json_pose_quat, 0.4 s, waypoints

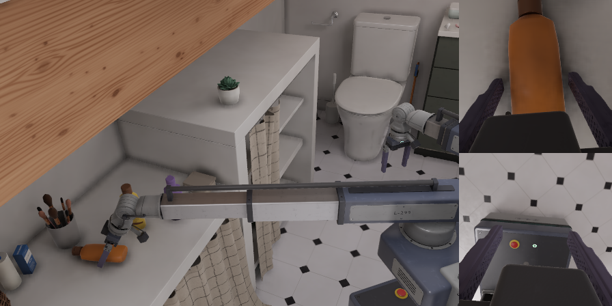R 466 -27 686, 0 0 -100, 0 -100 0, 80. L 401 1074 718, 22 46 -86, 90 -43 0, 80. Camera -620 887 1733, 79 -19 -58, -29 -95 -8
{"right": {"position": [0.466, -0.027, 0.686], "rotation": [0.001, 1.000, 0.000, 0.000], "gripper": 0.080}, "left": {"position": [0.401, 1.074, 0.718], "rotation": [0.141, -0.816, -0.514, -0.224], "gripper": 0.080}}

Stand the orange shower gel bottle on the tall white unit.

{"right": {"position": [0.465, -0.027, 0.686]}, "left": {"position": [0.404, 1.079, 0.716], "rotation": [0.140, -0.817, -0.514, -0.222]}}
